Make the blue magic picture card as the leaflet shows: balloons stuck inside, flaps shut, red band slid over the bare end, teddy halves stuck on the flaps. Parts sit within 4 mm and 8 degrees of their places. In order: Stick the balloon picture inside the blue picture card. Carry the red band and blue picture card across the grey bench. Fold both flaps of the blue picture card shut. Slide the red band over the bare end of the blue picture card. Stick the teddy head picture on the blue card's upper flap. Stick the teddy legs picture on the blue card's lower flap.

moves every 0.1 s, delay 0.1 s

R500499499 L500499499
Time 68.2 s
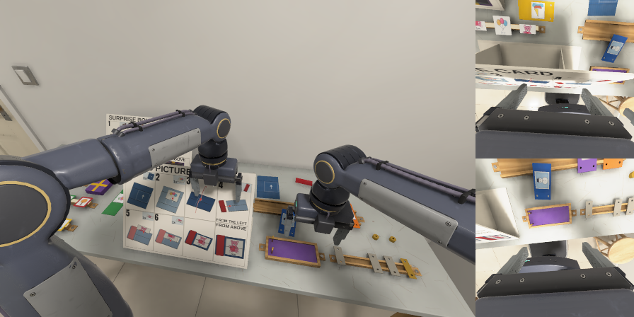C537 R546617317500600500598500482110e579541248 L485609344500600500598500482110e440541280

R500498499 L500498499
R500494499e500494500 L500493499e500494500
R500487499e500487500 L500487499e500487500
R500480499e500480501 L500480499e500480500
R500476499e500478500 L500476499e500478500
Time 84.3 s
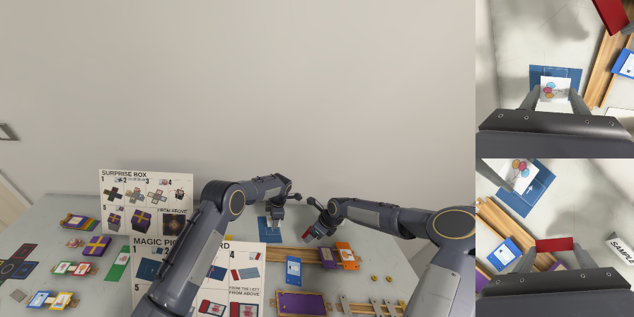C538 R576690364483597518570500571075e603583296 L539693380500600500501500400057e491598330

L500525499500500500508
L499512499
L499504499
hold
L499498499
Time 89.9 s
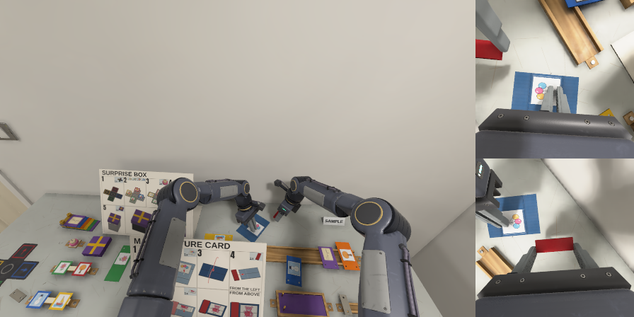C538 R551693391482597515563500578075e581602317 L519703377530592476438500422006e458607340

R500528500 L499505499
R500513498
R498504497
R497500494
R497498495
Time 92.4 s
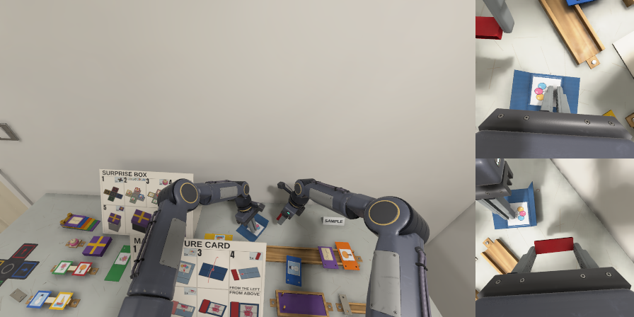C538 R553691386481597515562500578075e587595312 L518705377530592476438500422006e458608341

hold
hold
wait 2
R500518499
R500536500501500501500
R500540499
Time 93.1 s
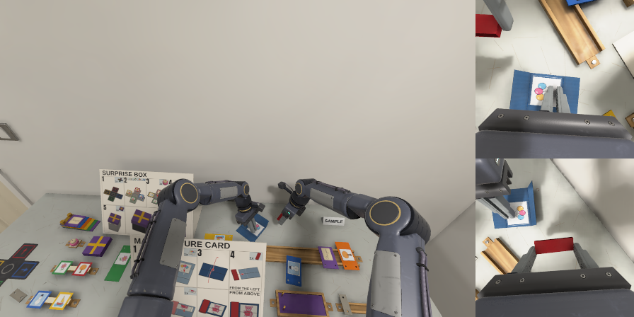C538 R553692386481597515562500578075e587596313 L518705377530592476438500422006e458608341

R500527500501500501510
R499514499
hold
hold
hold
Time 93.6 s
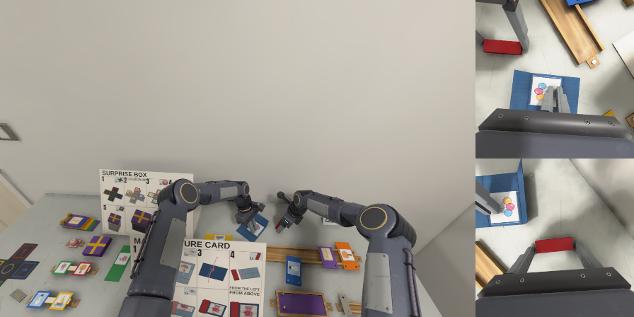C538 R553705386480597516562500578085e587605315 L518705377530592476438500422006e458608341

hold
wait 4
R499501499500498500500
R499502499500497500496
hold
R499501500500499500500
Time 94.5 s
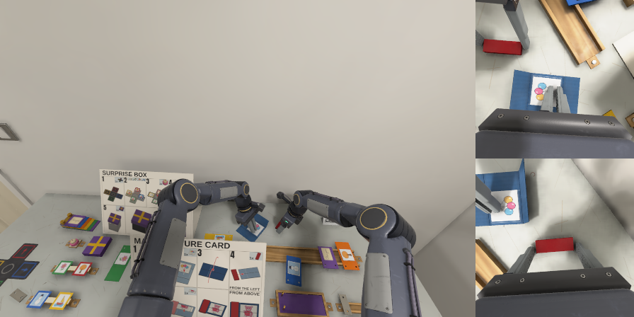C538 R553705386480597516560500580084e587605316 L518705377530592476438500422006e458608341

R499501499500499500496
hold
R499501499500500501496
hold
R499501499500500500496
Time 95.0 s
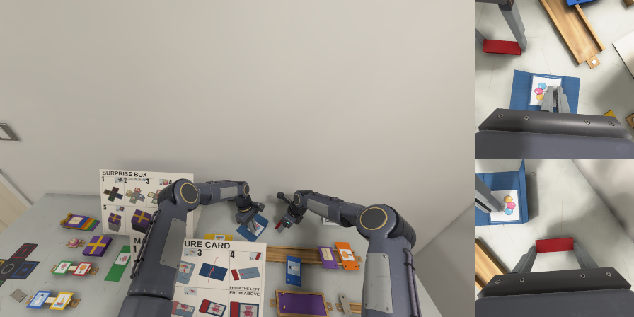C538 R553705386479597516560500580075e587605315 L518705377530592476438500422006e458608341

hold
hold
hold
hold
R499482499
R499462498 L500502500501500501540
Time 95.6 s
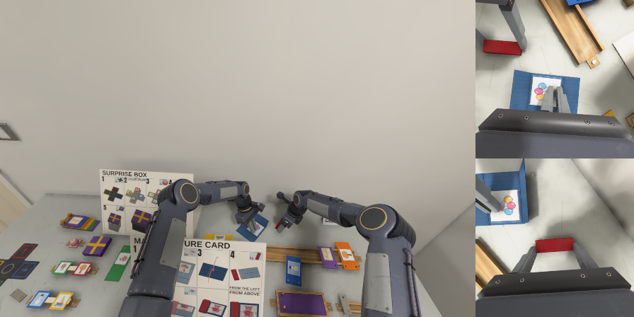C538 R553705386480597516560500580075e587605315 L518705377530592476438500422006e458608341

R501448492500501500500 L502492502504500504540
R502450482499503500500 L505480504507500508540
R504451472500504500500 L508476506510501512540
R505453466500505500500 L509481508512501515540
R506456464499505500500 L510486508513501516539
